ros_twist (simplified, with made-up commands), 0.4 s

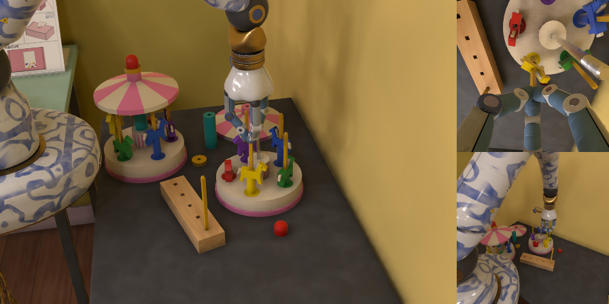R 524 -16 179, 0 0 -100, 91 -42 0, 0, tips 0 -6 147, 5 3 146, -5 3 146. Base. Camera 339 -945 759, 12 83 -55, 98 -18 -4

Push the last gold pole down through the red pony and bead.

twist: {linear: {x: -0.036, y: -0.030, z: 0.092}, angular: {x: 0.01, y: -0.01, z: 0.24}}
gripper: {position: 0.018}
thumb: {thumb_x: 0.000, thumb_y: -0.044, thumb_z: 0.004}
index: {index_x: 0.043, index_y: 0.023, index_z: 0.007}
middle: {middle_x: -0.042, middle_y: 0.025, middle_z: 0.006}
cmd_vel: {linear: {x: 0.000, y: 0.000}, angular: {z: 0.000}}
